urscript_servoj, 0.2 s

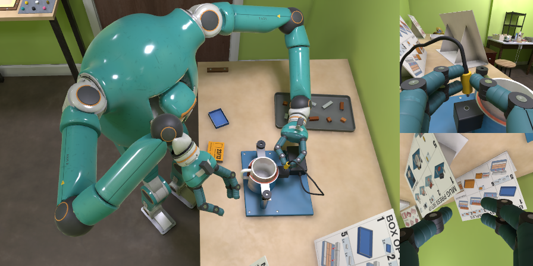R joints 81 61 -30 125 -117 101 149, 510 -171 376, 70 9 -71, -14 99 -1, 36, tips 0 -27 146, 12 26 147, -12 26 147. L joints 53 72 -74 99 -143 -35 -60, 501 151 143, 46 -89 -3, -89 -46 2, 6, tips 0 12 145, 12 -11 146, -12 -11 147. Torso joints 468. Base. Camera 742 -474 1262, -39 38 -84, 71 70 -2
servoj([1.4084, 1.0659, -0.5264, 2.1730, -2.0410, 1.7638, 2.6068]) # right
rq_move(182) # right
set_thumb([0.000, -0.027, 0.146]) # right
set_index([0.012, 0.026, 0.147]) # right
set_middle([-0.012, 0.026, 0.147]) # right
servoj([0.9290, 1.2570, -1.2911, 1.7341, -2.4966, -0.6084, -1.0431]) # left
rq_move(242) # left
set_thumb([0.000, 0.012, 0.145]) # left
set_index([0.012, -0.011, 0.146]) # left
set_middle([-0.012, -0.011, 0.147]) # left
set_torso([0.468])
set_base([0.000, 0.000, 0.0000])

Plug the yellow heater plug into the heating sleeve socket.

set_thumb([0.000, -0.027, 0.145]) # right
set_index([0.012, 0.027, 0.147]) # right
servoj([0.9298, 1.2539, -1.3047, 1.7168, -2.5193, -0.6492, -1.0353]) # left
rq_move(255) # left
set_thumb([0.000, -0.008, 0.134]) # left
set_index([0.012, 0.004, 0.139]) # left
set_middle([-0.012, 0.005, 0.139]) # left
